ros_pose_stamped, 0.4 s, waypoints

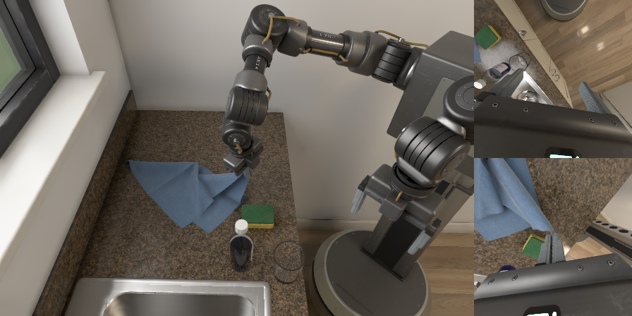R 497 -391 119, -23 1 -97, -97 -6 23, 2. L 528 -3 308, 0 0 -100, 0 100 0, 110. Camera 974 50 850, -49 -50 -72, -72 69 1
right_pose: {position: {x: 0.4968, y: -0.3915, z: 0.1195}, orientation: {x: 0.722, y: -0.682, z: -0.086, w: 0.076}}
right_gripper: {position: 0.0018}
left_pose: {position: {x: 0.5276, y: -0.0028, z: 0.3080}, orientation: {x: 0.000, y: -1.000, z: 0.000, w: 0.000}}
left_gripper: {position: 0.1100}

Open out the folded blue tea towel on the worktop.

right_pose: {position: {x: 0.3899, y: -0.4113, z: 0.0679}, orientation: {x: 0.720, y: -0.682, z: -0.091, w: 0.093}}
right_gripper: {position: 0.0000}
left_pose: {position: {x: 0.5276, y: -0.0035, z: 0.3078}, orientation: {x: 0.000, y: -1.000, z: 0.000, w: 0.000}}
